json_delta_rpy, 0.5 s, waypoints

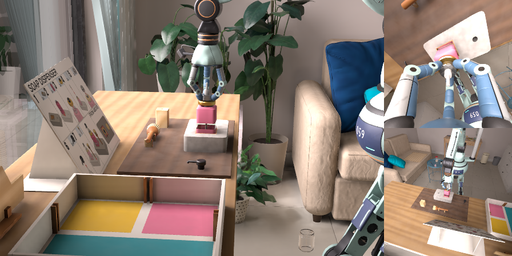R 493 -179 166, 0 0 -100, -96 -28 0, 27, tips 0 -21 146, 20 8 146, -16 15 146. Base. Camera 874 1455 537, -19 -94 -27, -98 20 1

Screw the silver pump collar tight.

{"arm": {"position": {"x": -0.1, "y": -0.2, "z": -0.9}, "rotation": {"roll": 0.0, "pitch": 0.0, "yaw": -4.5}, "grip": 0.09, "thumb": {"thumb_x": 0.0, "thumb_y": 12.9, "thumb_z": -4.9}, "index": {"index_x": -19.3, "index_y": 0.3, "index_z": -7.8}, "middle": {"middle_x": 10.6, "middle_y": -19.4, "middle_z": -8.9}}, "base": {"forward": -0.1, "left": 0.1, "turn_left": 0.0}}
